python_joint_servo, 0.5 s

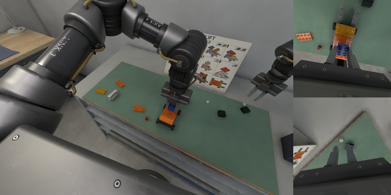R joints 101 20 -134 45 -67 35 -23, 675 -377 96, 0 0 -100, -62 -78 0, 23. L joints 108 1 -108 105 -68 13 5, 449 15 129, 0 0 -100, -14 -99 0, 30. Torso joints 775. Base. Head 19 52. Camera 121 24 584, 59 21 -78, 33 -94 0
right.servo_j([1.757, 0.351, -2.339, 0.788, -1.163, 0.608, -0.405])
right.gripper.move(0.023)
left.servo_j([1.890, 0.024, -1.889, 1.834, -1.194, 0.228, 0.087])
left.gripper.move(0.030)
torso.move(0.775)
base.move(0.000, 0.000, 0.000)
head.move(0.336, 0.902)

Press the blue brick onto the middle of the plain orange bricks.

right.servo_j([1.638, 0.332, -2.293, 0.691, -1.134, 0.563, -0.438])
left.servo_j([1.833, 0.015, -1.923, 1.828, -1.173, 0.166, 0.084])
left.gripper.move(0.000)
